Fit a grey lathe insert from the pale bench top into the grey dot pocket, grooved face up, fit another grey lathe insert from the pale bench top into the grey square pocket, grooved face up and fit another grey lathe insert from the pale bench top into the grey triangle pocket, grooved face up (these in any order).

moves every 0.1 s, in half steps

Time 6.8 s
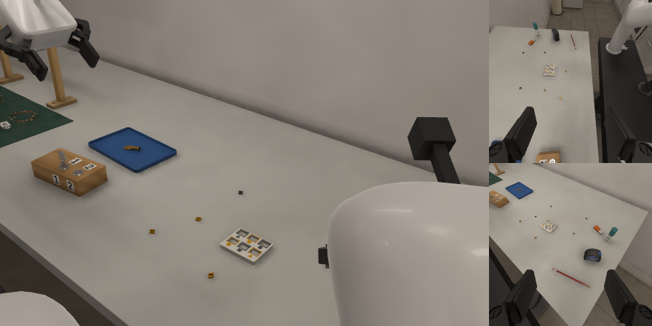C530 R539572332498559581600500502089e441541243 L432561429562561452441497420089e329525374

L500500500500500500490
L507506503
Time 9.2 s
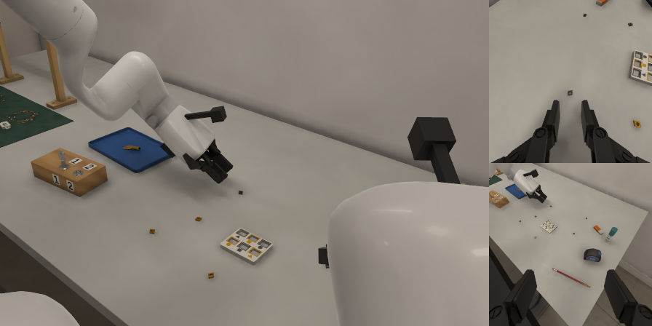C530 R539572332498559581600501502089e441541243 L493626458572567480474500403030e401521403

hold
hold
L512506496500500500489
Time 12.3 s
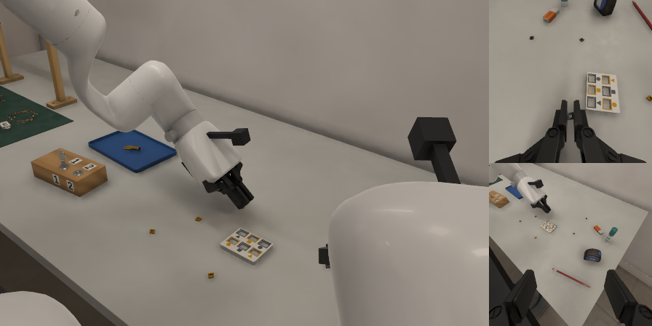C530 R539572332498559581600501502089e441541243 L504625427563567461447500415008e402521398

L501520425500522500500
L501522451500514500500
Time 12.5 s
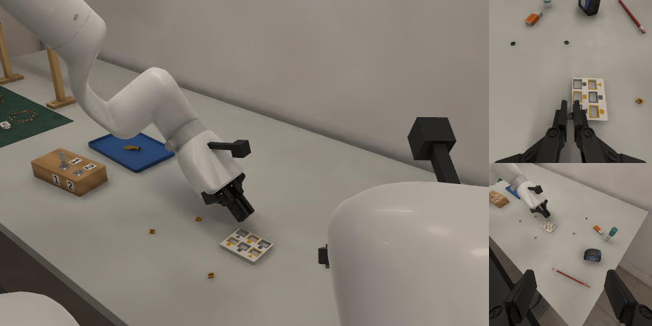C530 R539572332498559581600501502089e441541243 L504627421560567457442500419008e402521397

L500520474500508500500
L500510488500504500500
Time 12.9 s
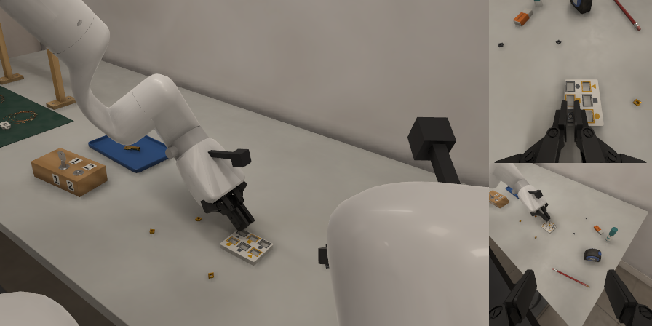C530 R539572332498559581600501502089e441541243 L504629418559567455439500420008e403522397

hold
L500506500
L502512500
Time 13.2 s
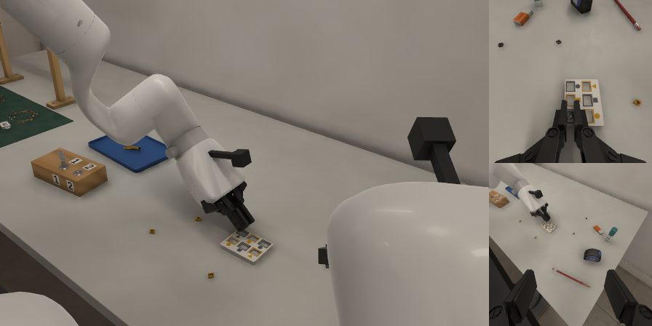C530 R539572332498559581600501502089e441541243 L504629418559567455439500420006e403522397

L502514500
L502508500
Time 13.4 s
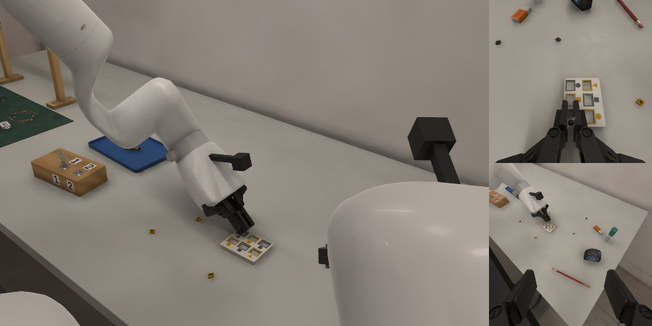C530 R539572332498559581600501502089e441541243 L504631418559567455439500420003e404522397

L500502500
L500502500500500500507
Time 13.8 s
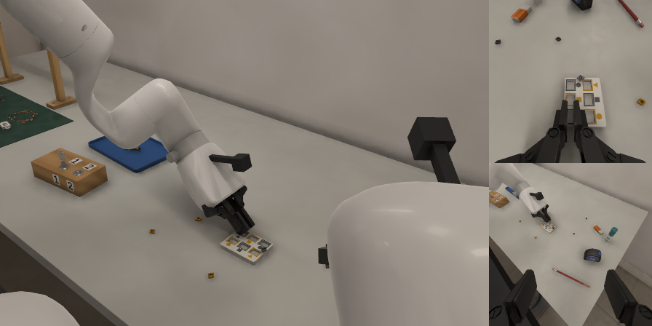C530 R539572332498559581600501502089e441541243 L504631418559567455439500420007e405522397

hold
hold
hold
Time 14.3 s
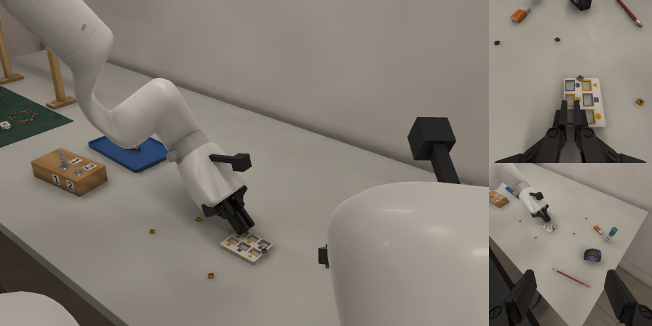C530 R539572332498559581600501502089e441541243 L504631418558567454438500421013e405522397

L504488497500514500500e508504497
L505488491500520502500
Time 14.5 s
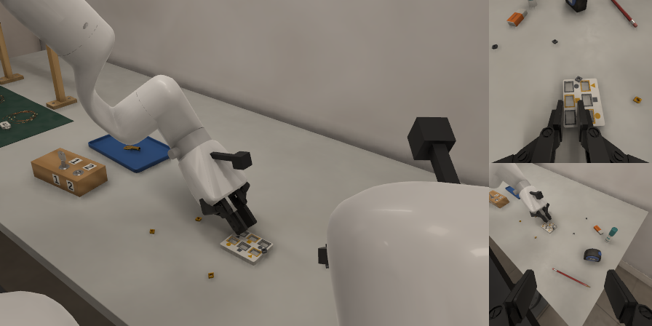C530 R539572332498559581600501502089e441541243 L504630418556567452434500424018e405523397

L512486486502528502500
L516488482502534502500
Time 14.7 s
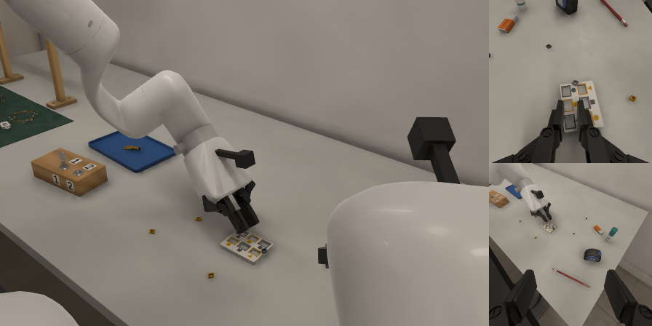C530 R539572332498559581600501502089e441541243 L506628416551568447427501431018e406523397

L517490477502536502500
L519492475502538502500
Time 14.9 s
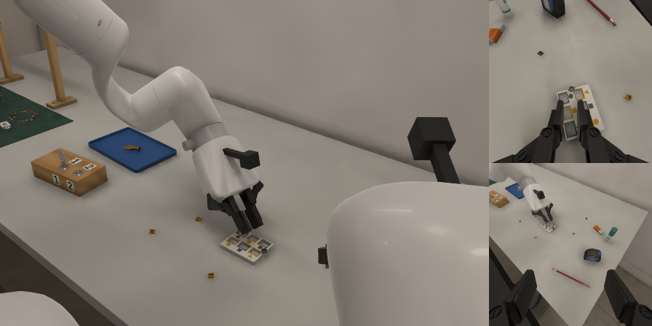C530 R539572332498559581600500502089e441541243 L507627414543569442419501441018e409525398

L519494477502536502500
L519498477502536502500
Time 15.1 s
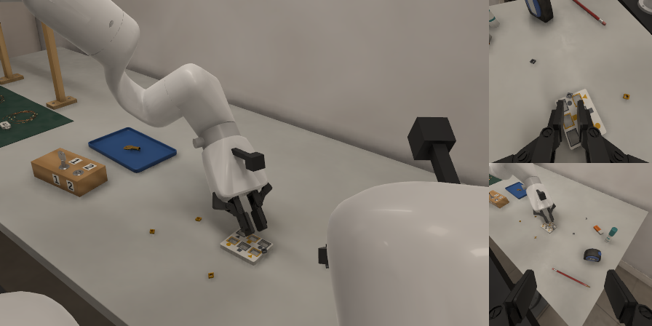C530 R539572332498559581600500502089e441541243 L509627412536570438413501451018e412527399

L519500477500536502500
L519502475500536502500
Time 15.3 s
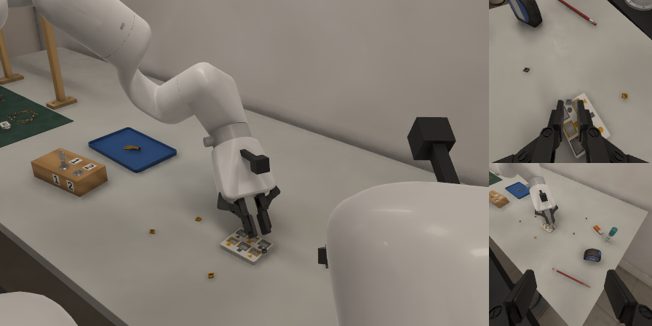C530 R539572332498559581600500502089e441541243 L511627409527570434407500462018e415530400

L515504480500532502500
L512504484502528502500
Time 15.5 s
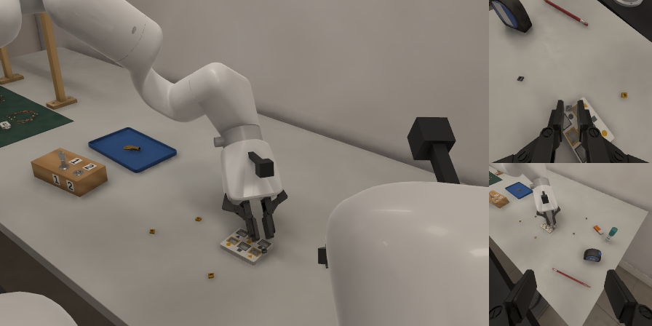C530 R538572332498559581600500502089e441541243 L512627407520570432404500472018e419533401

L508506489502520500500
L505506491500514500500
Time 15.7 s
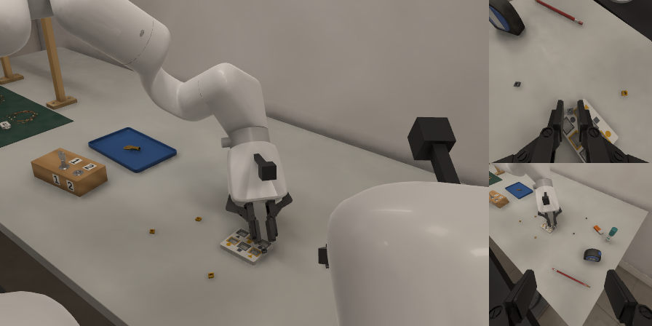C530 R539572332498559581600500502089e441541243 L513628406515571431402500479018e421535401

hold
L502502500
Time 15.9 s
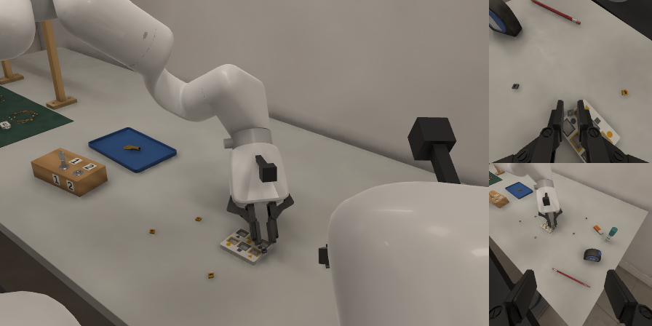C530 R539572332498559581600501502089e441541243 L513628406513571431402500481018e422537402

hold
hold
hold
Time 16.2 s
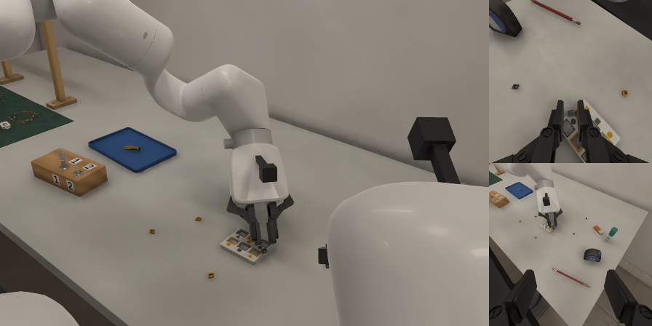C530 R539572332498559581600501502089e441541243 L513628406514571431402500481018e422537402

L499508496
L501514494500502500500
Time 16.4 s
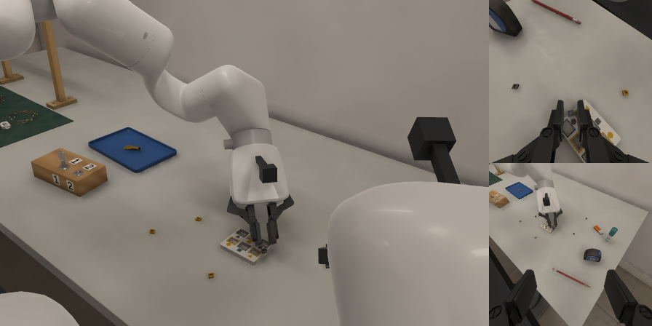C530 R539572332498559581600501502089e441541243 L513629406514571431402500480018e422537402

L499518492
L501512496
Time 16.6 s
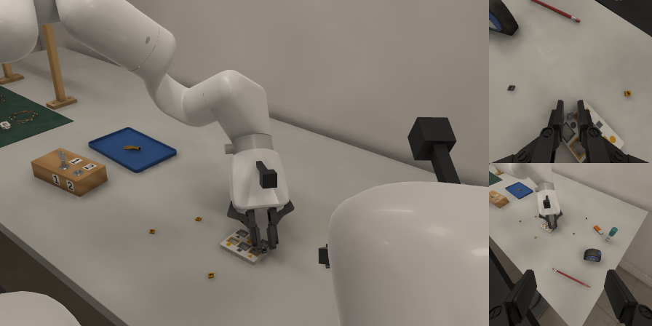C530 R539572332498559581600501502089e441541243 L513631405513571430402500481018e423537402

hold
L500504500
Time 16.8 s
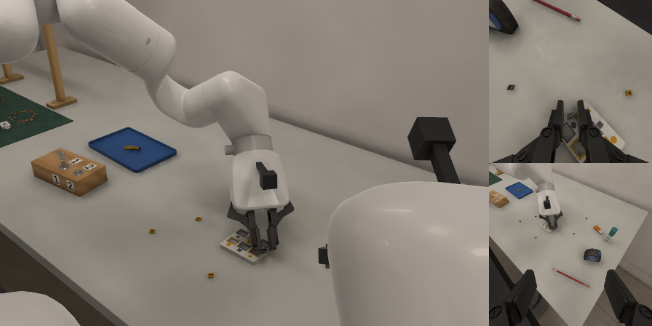C530 R539572332498559581600501502089e441541243 L513631405513571430402500481018e423538402

hold
hold
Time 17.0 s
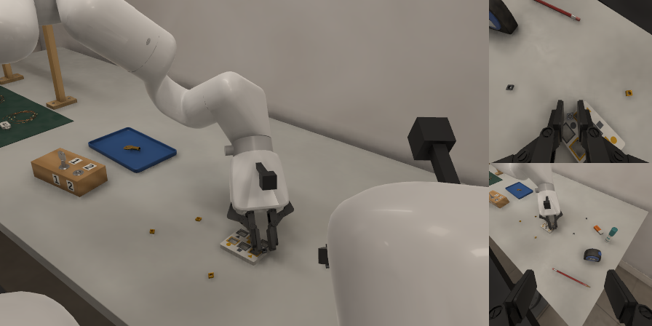C530 R539572332498559581600501502089e441541243 L513631405513571430402500481018e423538402

L500500500500500500491
hold
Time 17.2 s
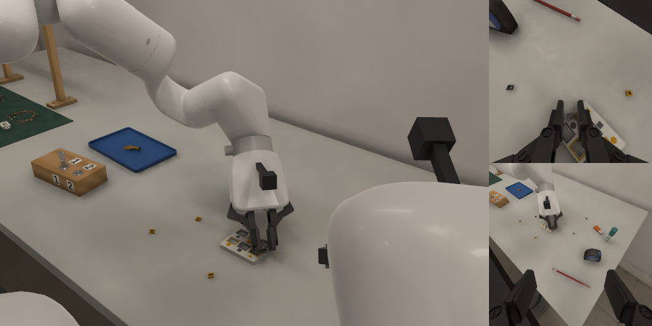C530 R539572332498559581600501502089e441541243 L513631405513571430402500481014e423538402

hold
hold
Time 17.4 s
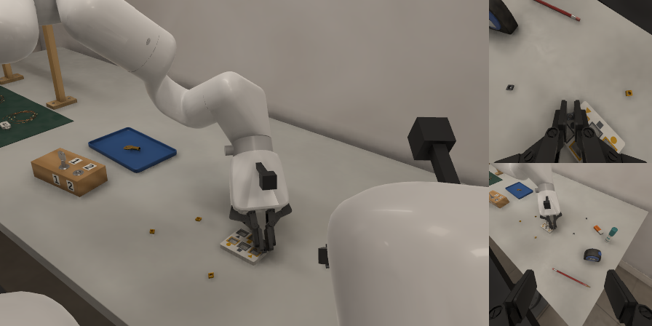C530 R539572332498559581600501502089e441541243 L513631405513571430402500481009e423538402

L500500502500500500497
hold
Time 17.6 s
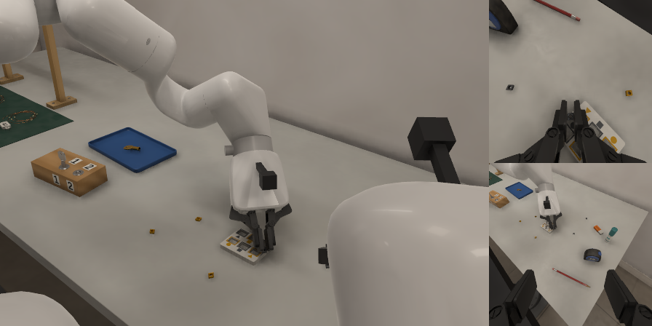C530 R539572332498559581600501502089e441541243 L513631405513571430402500481008e423538402

L500500500500500500497
hold
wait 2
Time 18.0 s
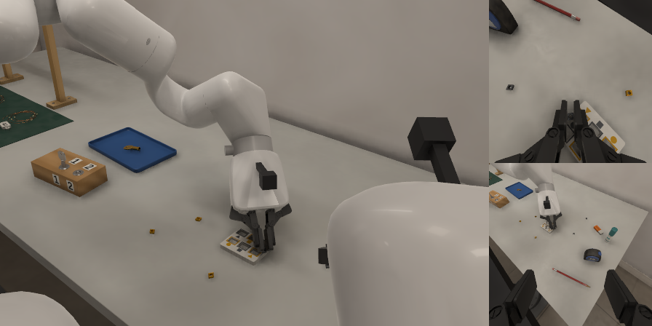C530 R539572332498559581600501502089e441541243 L513631405513571430402500481008e423538402

L500498500500496500500
L500496502500490500500
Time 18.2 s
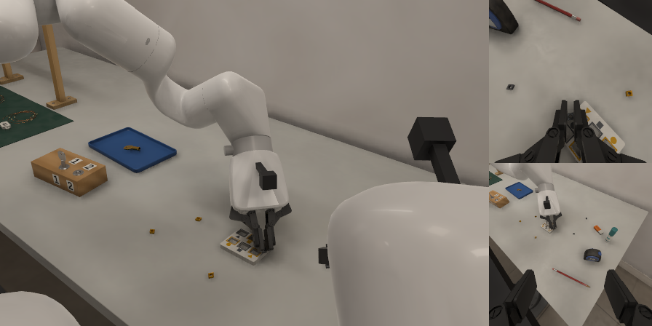C530 R539572332498559581600501502089e441541243 L513631405514571431402500480008e423538402

L500494502500484500500
L500492502500478500500
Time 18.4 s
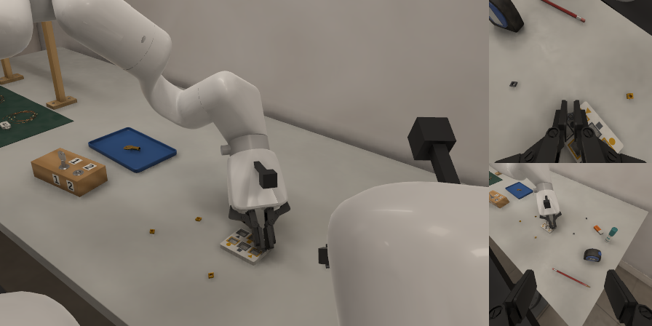C530 R539572332498559581600501502089e441541243 L513631405518571431403500474008e421536401

L500488502500472500500
L501488506502466500500e471468478
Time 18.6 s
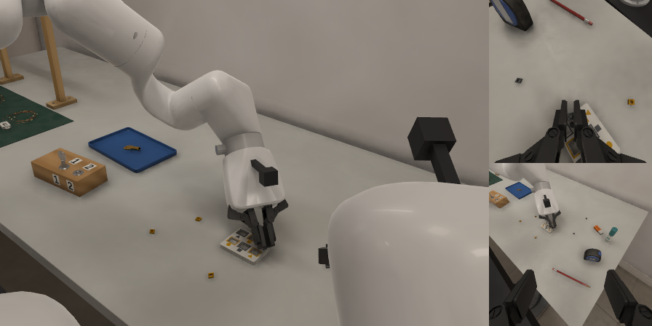C530 R539572332498559581600501502089e441541243 L514629405525571434406500465008e419533400

L501488510502462500500e471470478
L502492512500462500500
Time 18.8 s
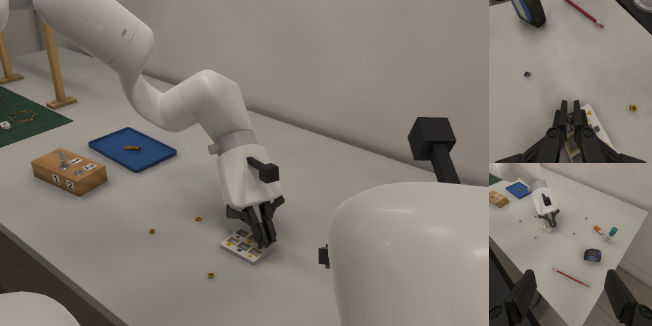C530 R539572332498559581600501502089e441541243 L514628406533571438412500453008e416530398

L502496514500462500500
L500500514500462500500
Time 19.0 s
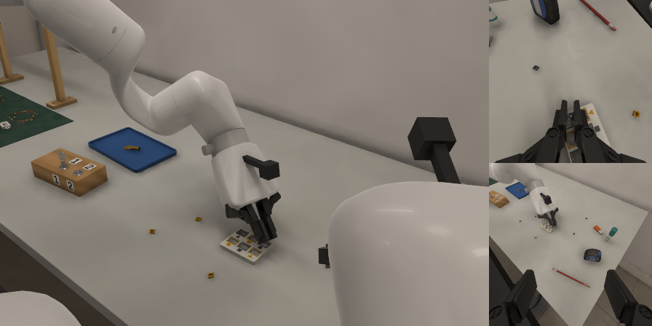C530 R539572332498559581600501502089e441541243 L514628408541571442419500442008e413528397

L502500512500464500500
L502504512500464500500
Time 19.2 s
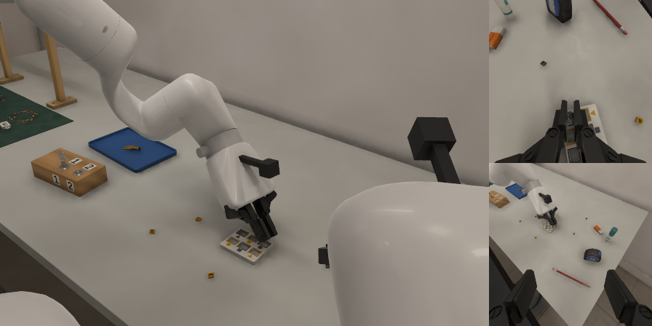C530 R539572332498559581600501502089e441541243 L514628409547571447426499433008e411526396

L501506510502468500500
L499506506502474500500
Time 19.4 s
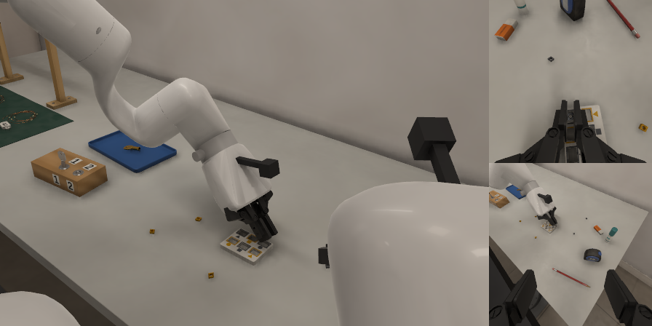C530 R539572332498559581600501502089e441541243 L514629410553571453434500425008e410525395

L501504504502482500500
L500504502500488500500
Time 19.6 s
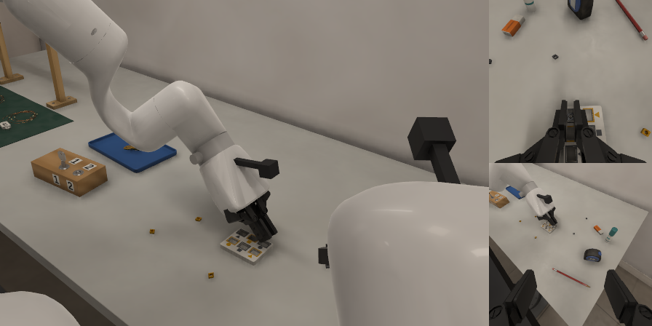C530 R539572332498559581600501502089e441541243 L514629410555571456438500422008e409524394

hold
L500502500
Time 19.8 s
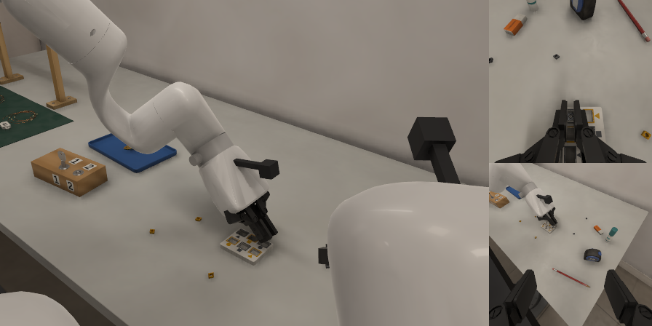C530 R539572332498559581600501502089e441541243 L514629410556571457439500421008e408524394

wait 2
L500504500
L502508500
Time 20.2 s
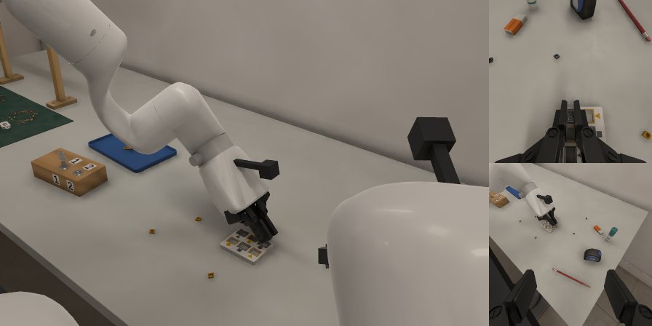C530 R539572332498559581600501502089e441541243 L514630410556571457439500421008e408524394

L500510500500498500500
L500508500
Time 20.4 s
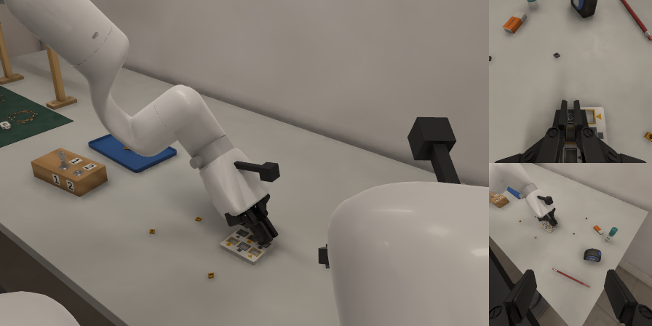C530 R539572332498559581600501502089e441541243 L514631410556571457440500420008e409525394

hold
hold
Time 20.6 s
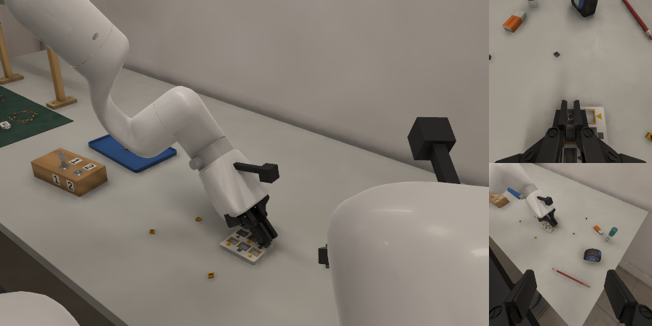C530 R539572332498559581600501502089e441541243 L514631410556571457440500420008e409525394

hold
L500500500500500500507
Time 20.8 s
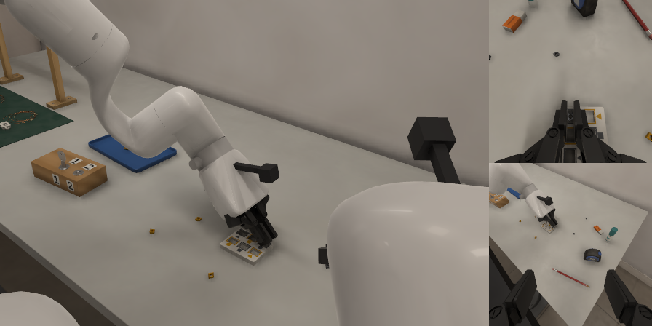C530 R539572332498559581600501502089e441541243 L514631410556571457440500420008e409525394

hold
hold
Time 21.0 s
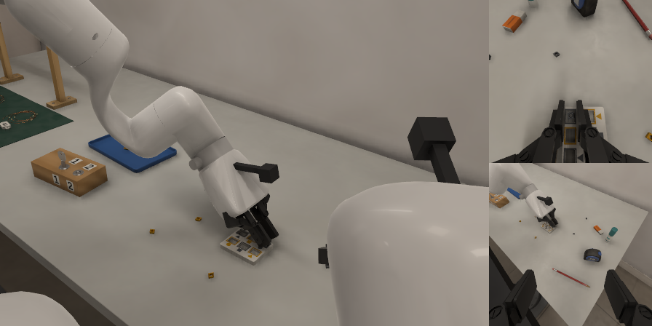C530 R539572332498559581600501502089e441541243 L514631410556571457440500420015e409525394

hold
hold
hold
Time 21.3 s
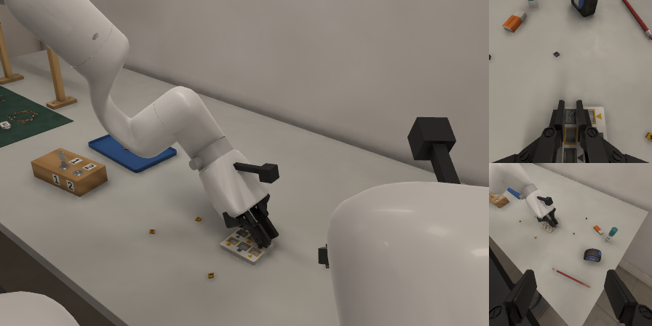C530 R539572332498559581600501502089e441541243 L514631410556571457440500420015e409525394

L502494500500496500514
L502486500500490500500
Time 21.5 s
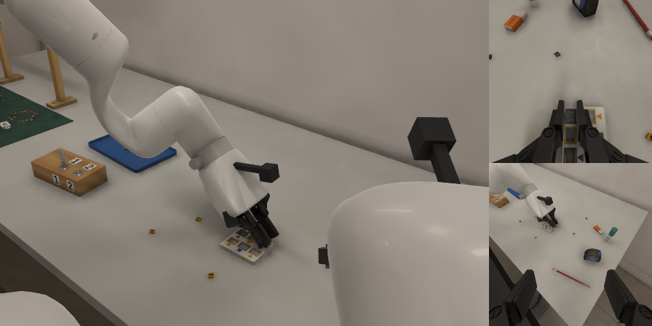C530 R539572332498559581600501502089e441541243 L514631410557571458441500419021e409525394

L506476497500482500500
L511472494500476500500
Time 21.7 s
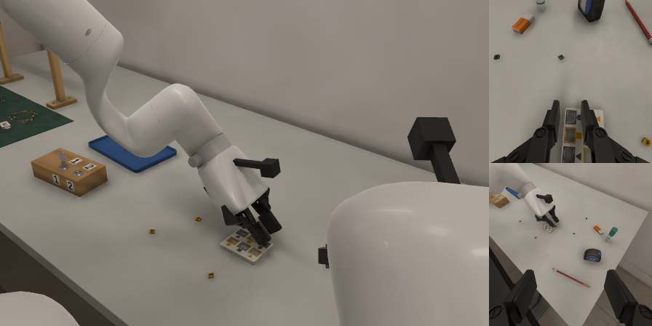C530 R539572332498559581600501502089e441541243 L515628410560571462447500415029e407524393

L522470487500468500500
L531472479502464500500
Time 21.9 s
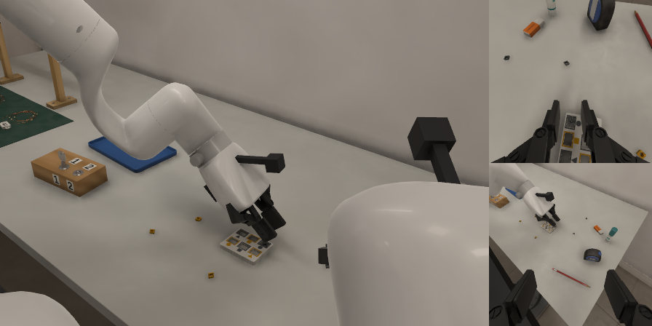C530 R539572332498559581600501502089e441541243 L517625409563571469456499410029e406522391

L539482476502460500500
L543490474502460500500
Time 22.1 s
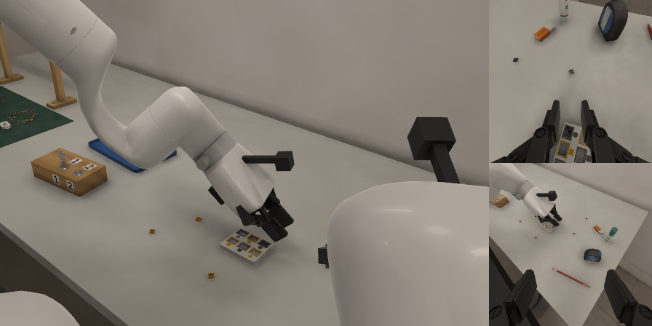C530 R539572332498559581600501502089e441541243 L521623407567571477468500405029e405522389

L543500474500460500500
L544504471500460500500
